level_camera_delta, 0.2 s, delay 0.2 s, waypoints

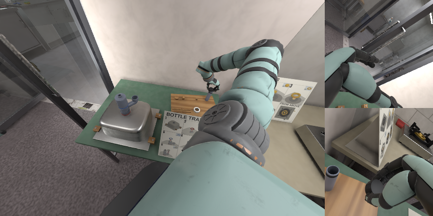R 360 494 585, 8 97 22, 96 -2 -29, 23, tips 13 22 104, 18 57 105, 4 58 105. L -437 276 136, 32 -10 94, 90 -27 -33, 81, tips 13 10 103, 18 -89 104, 3 -89 105. Base. Head -46 49. Camera 708, 3 78 63, 100 -4 0

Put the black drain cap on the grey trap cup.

R411457523516513505485t501512497i500492498m500497499 L500500500500500500500 B500500501 E500500
